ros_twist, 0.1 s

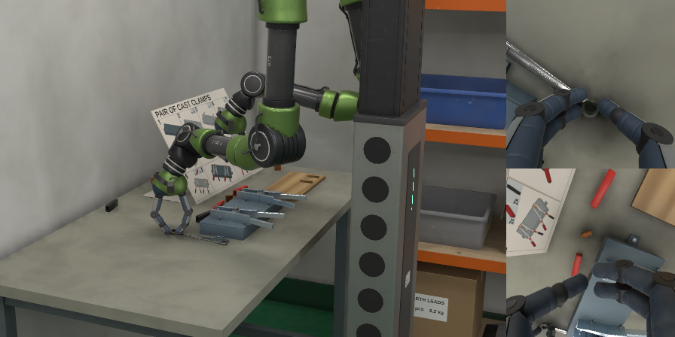R 377 -161 929, 0 0 -100, -90 -44 0, 4, tips 0 -11 129, 12 10 131, -12 10 131. L 413 119 819, -15 15 -98, 89 45 -7, 14, tips 0 17 146, 12 -13 147, -12 -17 147. Base. Camera -558 1832 1549, 38 -88 -28, -92 -40 0

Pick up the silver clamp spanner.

right_twist: {linear: {x: 0.000, y: 0.000, z: 0.000}, angular: {x: 0.00, y: 0.00, z: 0.00}}
right_gripper: {position: 0.005}
right_thumb: {thumb_x: 0.000, thumb_y: 0.000, thumb_z: 0.000}
right_index: {index_x: 0.000, index_y: 0.000, index_z: 0.000}
right_middle: {middle_x: 0.000, middle_y: 0.000, middle_z: 0.000}
left_twist: {linear: {x: 0.000, y: 0.000, z: 0.000}, angular: {x: 0.00, y: 0.00, z: 0.00}}
left_gripper: {position: 0.000}
left_thumb: {thumb_x: 0.000, thumb_y: -0.019, thumb_z: 0.001}
left_index: {index_x: 0.000, index_y: 0.013, index_z: 0.003}
left_middle: {middle_x: 0.000, middle_y: 0.010, middle_z: -0.002}
cmd_vel: {linear: {x: 0.000, y: 0.000}, angular: {z: 0.00}}
